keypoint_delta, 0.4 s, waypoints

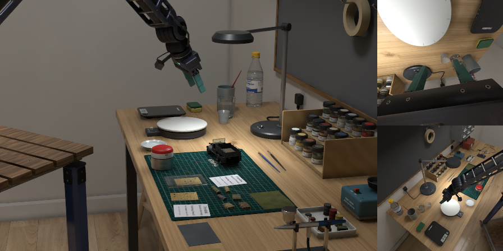R 28 426 1943, 37 88 30, -47 -11 88, 62. Camera 1330, 0 28 96, 100 0 0

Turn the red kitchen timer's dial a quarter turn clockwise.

R486503395479514476469511499
